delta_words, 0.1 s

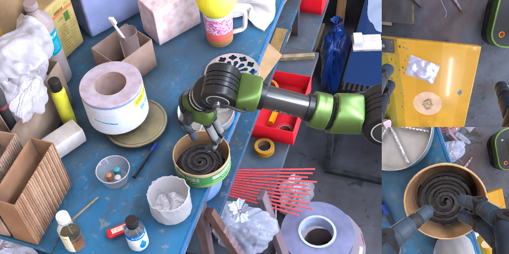R -101 1170 943, 0 100 0, 82 0 -57, 31, tips 0 -25 146, 12 24 147, -12 23 146. L 28 1583 553, 0 100 0, 94 0 -34, 126, tips 0 75 145, 12 -74 147, -12 -74 147. Camera 2527, -8 76 64, 99 11 0

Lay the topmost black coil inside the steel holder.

R left 10 down 35 near 14 ccw 1 open 1t500500500i500500500m500500500 L right 0 tipaway 0
